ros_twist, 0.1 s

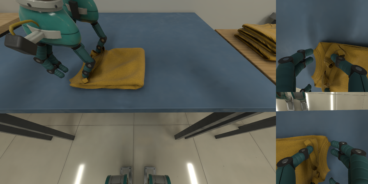R 379 185 44, -1 21 -98, 1 98 21, 43, tips 0 -31 145, 12 30 146, -12 29 146. L 507 179 44, -1 21 -98, 1 -98 -21, 43, tips 0 30 145, 12 -29 146, -12 -30 146. Base. Head 0 55. Camera 180 0 228, 57 0 -82, 0 -100 0

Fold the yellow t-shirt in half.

right_twist: {linear: {x: 0.000, y: 0.046, z: 0.001}, angular: {x: 0.11, y: 0.00, z: 0.00}}
right_gripper: {position: 0.042}
right_thumb: {thumb_x: 0.000, thumb_y: 0.000, thumb_z: 0.000}
right_index: {index_x: 0.000, index_y: 0.000, index_z: 0.000}
right_middle: {middle_x: 0.000, middle_y: 0.000, middle_z: 0.000}
left_twist: {linear: {x: -0.001, y: 0.050, z: 0.000}, angular: {x: 0.11, y: 0.00, z: 0.00}}
left_gripper: {position: 0.043}
left_thumb: {thumb_x: 0.000, thumb_y: 0.000, thumb_z: 0.000}
left_index: {index_x: 0.000, index_y: 0.000, index_z: 0.000}
left_middle: {middle_x: 0.000, middle_y: 0.000, middle_z: 0.000}
cmd_vel: {linear: {x: 0.000, y: 0.000}, angular: {z: 0.00}}
head: {pan: 0.00, tilt: 0.00}
